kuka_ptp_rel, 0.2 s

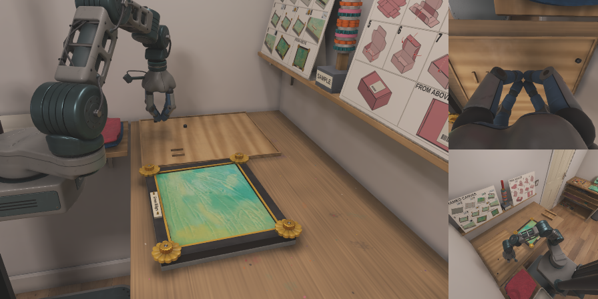R joints 34 -96 34 85 -3 58 19, 401 313 95, 0 4 -100, 70 71 3, 7, tips 0 -13 158, 13 0 157, 0 13 157, -13 0 157. Torso joints 559. Base. Camera 341 -844 520, 21 87 -44, 97 -23 1

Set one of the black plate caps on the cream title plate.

PTP_REL {A1 -7.81, A2 5.32, A3 4.03, A4 -6.81, A5 -0.30, A6 2.55, A7 2.82}
GRIP(7.6)
